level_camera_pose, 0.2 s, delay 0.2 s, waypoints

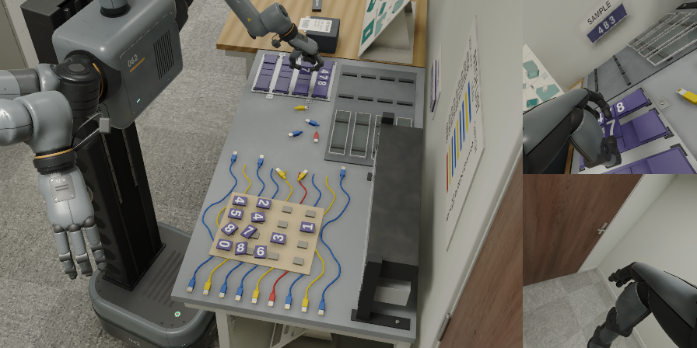R -299 814 614, -1 100 0, 31 0 -95, 96, tips 17 -13 122, 29 106 123, 6 107 125, -18 107 121. L 137 1245 1649, 0 100 0, -100 0 3, 18, tips 17 -22 108, 26 -70 109, 6 -45 64, -13 -42 57. Base. Camera 1296, -1 73 68, 100 1 0
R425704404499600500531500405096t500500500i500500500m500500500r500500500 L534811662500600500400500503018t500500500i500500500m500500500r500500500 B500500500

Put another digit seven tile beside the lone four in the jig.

R425704403499600500532500405096 L534818667501600500400501502003t501494498i500507498
